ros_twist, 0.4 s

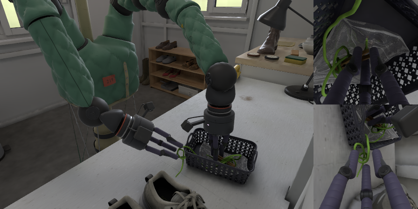R 621 -149 70, 62 58 -53, 33 41 85, 25. L 698 -38 23, 10 -2 -99, -96 25 -10, 14. Camera 877 -496 440, -60 65 -47, 74 67 -2

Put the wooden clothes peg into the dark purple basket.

right_twist: {linear: {x: 0.003, y: 0.002, z: -0.002}, angular: {x: 0.00, y: 0.00, z: 0.00}}
right_gripper: {position: 0.000}
left_twist: {linear: {x: 0.000, y: 0.000, z: 0.000}, angular: {x: 0.00, y: 0.00, z: 0.00}}
left_gripper: {position: 0.000}
